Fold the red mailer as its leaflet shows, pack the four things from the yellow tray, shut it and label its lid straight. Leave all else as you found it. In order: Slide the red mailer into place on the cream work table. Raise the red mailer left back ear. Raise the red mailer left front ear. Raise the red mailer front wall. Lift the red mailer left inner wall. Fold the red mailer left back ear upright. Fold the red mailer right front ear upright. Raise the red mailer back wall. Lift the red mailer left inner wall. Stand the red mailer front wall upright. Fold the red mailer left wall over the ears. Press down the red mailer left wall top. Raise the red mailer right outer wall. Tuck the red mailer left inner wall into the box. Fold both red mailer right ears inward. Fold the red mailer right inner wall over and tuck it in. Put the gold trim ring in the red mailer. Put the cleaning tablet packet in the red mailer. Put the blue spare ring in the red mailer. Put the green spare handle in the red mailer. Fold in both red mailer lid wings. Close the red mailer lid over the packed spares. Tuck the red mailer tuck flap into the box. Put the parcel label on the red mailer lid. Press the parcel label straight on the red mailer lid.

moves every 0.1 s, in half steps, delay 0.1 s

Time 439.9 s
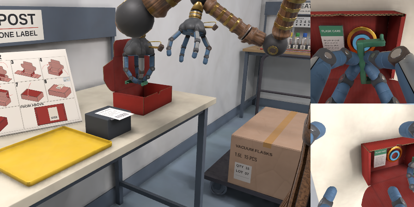C517 R537548607482594471404476483159t500411679i589500679m500589679r411500679e638534605 L483569575500600499522499403012t500516677i516496676m502484676r485503676e485502469

L552508583t502487492e521492584
L539538563505500502500t502487492e525506559
L523570538508500502500t502487492e528520530
L508582514508500502500t502487492
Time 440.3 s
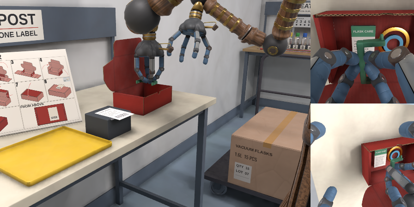C517 R537548607482594471404476483159t500411679i589500679m500589679r411500679e638534605 L493575591500600500522500403012t500516677i516496676m502484676r485503676e490500486

L498576501507500501500t503487492
L497564495507500501500t503487492
L497548495t503487492
L500524496t503487492
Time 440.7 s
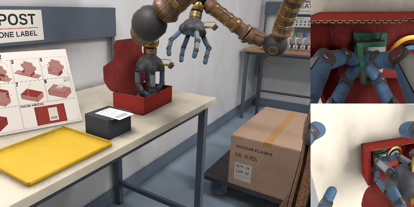C517 R537548607482594471404476483159t500411679i589500679m500589679r411500679e638534605 L493590593499600504523504403012t500516677i516496676m502484676r485503676e495506486

L501506497503500501500t503487492
Lt503487492
Lt503487492
Lt503487492
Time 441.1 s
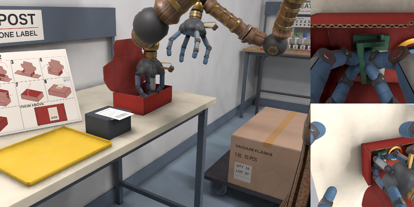C517 R537548607482594471404476483159t500411679i589500679m500589679r411500679e638534605 L493592593499600505523505403012t500516677i516496676m502484676r485503676e496508486

Lt503487492
L500498496t503487492
L499500494t503487492
Lt503487492
Lt503487492
